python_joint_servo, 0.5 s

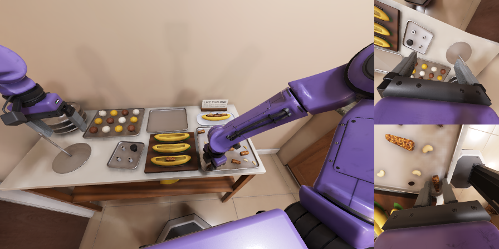R joints 147 25 22 136 -53 -42 -26, 348 -181 31, 0 0 -100, -98 -22 0, 29. L joints 168 16 0 98 7 -84 27, 480 320 265, 0 0 -100, 0 100 0, 94. Torso joints 676. Base. Camera 127 -17 590, 65 -15 -74, -22 -98 0
right.servo_j([2.573, 0.444, 0.378, 2.382, -0.930, -0.734, -0.455])
right.gripper.move(0.029)
left.servo_j([2.940, 0.287, 0.008, 1.716, 0.121, -1.462, 0.473])
left.gripper.move(0.094)
torso.move(0.676)
base.move(0.000, 0.000, 0.000)

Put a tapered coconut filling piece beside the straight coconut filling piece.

right.servo_j([2.575, 0.441, 0.375, 2.384, -0.939, -0.728, -0.451])
right.gripper.move(0.012)
